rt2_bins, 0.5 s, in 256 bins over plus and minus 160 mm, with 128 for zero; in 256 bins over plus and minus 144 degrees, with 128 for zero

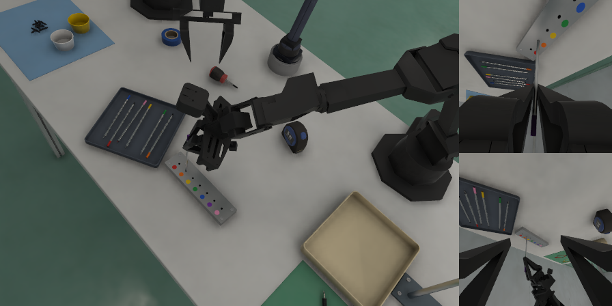R 307 -72 170, 41 40 -82, -70 71 -1, 66. L 493 45 124, 29 -56 -78, 88 47 -1, 4. Camera 785 295 713, -48 -25 -84, -63 77 14

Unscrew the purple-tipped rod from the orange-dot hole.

0 128 128 128 128 128 128 0 128 128 128 127 127 138 255
